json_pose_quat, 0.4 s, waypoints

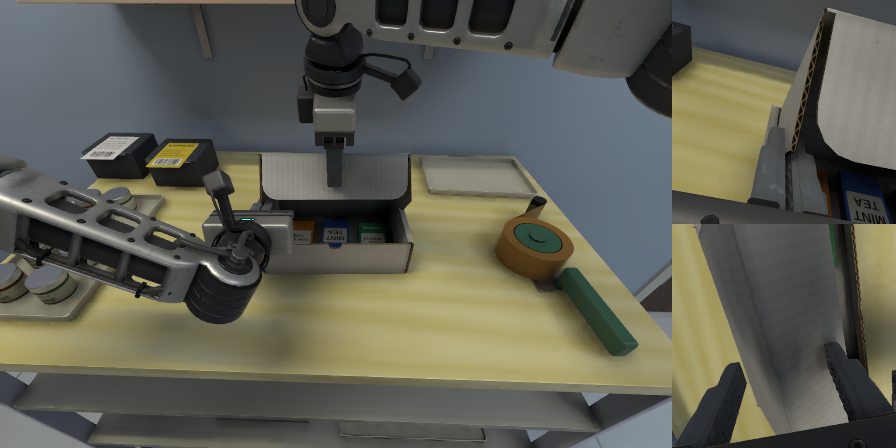R 523 2 183, 20 0 -98, -98 0 -20, 62. L 514 114 111, 97 0 -25, 0 -100 0, 2. Base. Head 0 41. Camera 124 0 410, 75 0 -66, 0 -100 0
{"right": {"position": [0.523, 0.002, 0.183], "rotation": [0.073, -0.704, 0.703, -0.069], "gripper": 0.062}, "left": {"position": [0.514, 0.114, 0.111], "rotation": [0.001, -0.790, 0.002, -0.613], "gripper": 0.002}, "base": [0.000, 0.000, 0.000], "head": [-0.001, 0.721]}

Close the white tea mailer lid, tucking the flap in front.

{"right": {"position": [0.532, 0.001, 0.172], "rotation": [0.114, -0.696, 0.701, -0.111], "gripper": 0.032}, "left": {"position": [0.514, 0.114, 0.110], "rotation": [0.001, -0.792, 0.000, -0.611], "gripper": 0.000}}
